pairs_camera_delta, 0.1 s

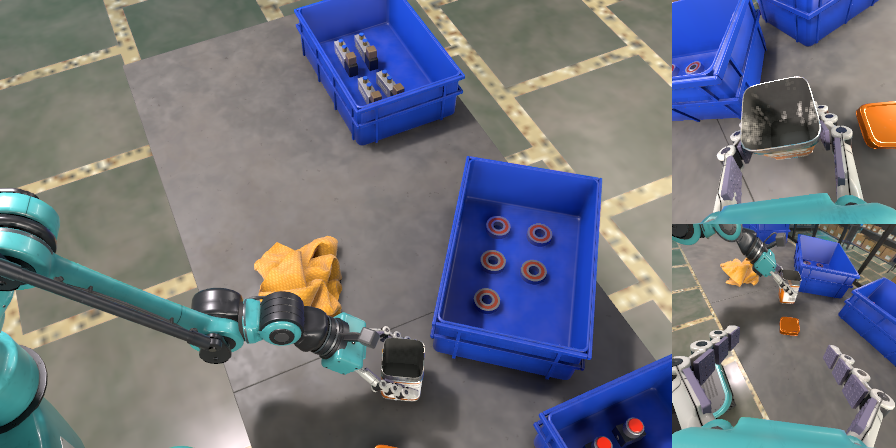R -8 437 867, 29 -37 88, 94 26 -21, 116. L 122 248 1153, 80 40 44, -10 82 -56, 68. Camera 2035, -5 -57 -82

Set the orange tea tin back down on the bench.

R: position x=+0 y=+0 z=+0 rotation rx=+0.0 ry=+0.0 rz=-0.1 | L: position x=+1 y=+4 z=+4 rotation rx=-0.5 ry=-0.1 rz=-0.2 grip=+40
